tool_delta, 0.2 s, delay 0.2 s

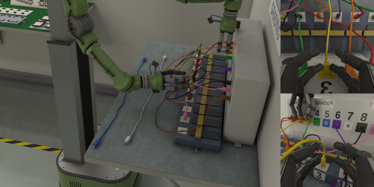R 199 717 1200, 99 -3 10, 10 -15 -98, 28, tips 19 -22 147, 18 22 147, -18 22 146, -18 -22 147. L 387 640 1350, -3 100 1, 26 0 96, 30, tips 18 23 147, 18 -23 147, -18 -16 146, -18 13 146. Base. Camera 816, 1 55 83, 100 -2 0

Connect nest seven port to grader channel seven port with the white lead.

R561547515517504454501t500500500i500500500m500501500r500500500 L530517482504488487498t500499500i500501500m500495500r500508500 B500500500
